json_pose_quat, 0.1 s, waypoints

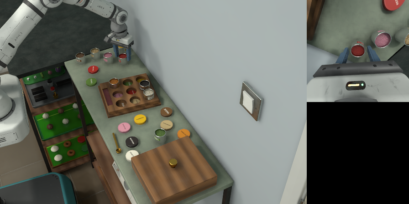R 650 241 39, 1 0 -100, -65 76 -1, 58. Base. Camera 319 -1281 1186, 22 70 -68, 94 -33 -4
{"arm": {"position": [0.650, 0.241, 0.039], "rotation": [0.005, -0.344, 0.939, -0.002], "gripper": 0.058}, "base": [0.000, 0.000, 0.000]}

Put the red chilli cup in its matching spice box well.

{"arm": {"gripper": 0.032}}
